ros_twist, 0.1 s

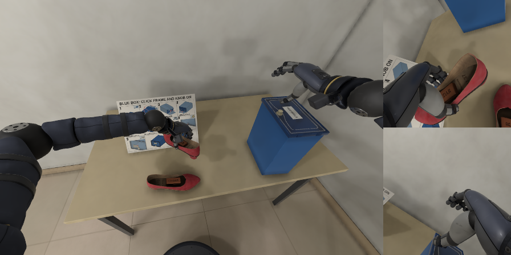R 568 -299 453, 62 17 -77, 74 20 64, 80, tips 15 -1 124, 20 94 125, 4 95 126, -13 95 122, -27 93 108. L 549 39 180, 0 0 -100, -69 72 0, 56, tips 14 -10 124, 20 -80 125, 4 -82 125, -13 -82 122, -28 -76 109. Base. Head 0 45. Camera 132 0 696, 71 0 -71, 0 -100 0

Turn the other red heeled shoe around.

right_twist: {linear: {x: 0.000, y: 0.000, z: 0.000}, angular: {x: 0.00, y: 0.00, z: 0.00}}
right_gripper: {position: 0.081}
right_thumb: {thumb_x: 0.000, thumb_y: 0.000, thumb_z: 0.000}
right_index: {index_x: 0.000, index_y: 0.000, index_z: 0.000}
right_middle: {middle_x: 0.000, middle_y: 0.000, middle_z: 0.000}
right_ring: {ring_x: 0.000, ring_y: 0.000, ring_z: 0.000}
right_little: {little_x: 0.000, little_y: 0.000, little_z: 0.000}
left_twist: {linear: {x: -0.073, y: 0.037, z: 0.012}, angular: {x: 0.00, y: -0.01, z: -0.78}}
left_gripper: {position: 0.041}
left_thumb: {thumb_x: 0.000, thumb_y: 0.000, thumb_z: 0.000}
left_index: {index_x: 0.000, index_y: 0.000, index_z: 0.000}
left_middle: {middle_x: 0.000, middle_y: 0.000, middle_z: 0.000}
left_ring: {ring_x: 0.000, ring_y: 0.000, ring_z: 0.000}
left_little: {little_x: 0.000, little_y: 0.000, little_z: 0.000}
cmd_vel: {linear: {x: 0.000, y: 0.000}, angular: {z: 0.00}}
head: {pan: 0.00, tilt: 0.00}
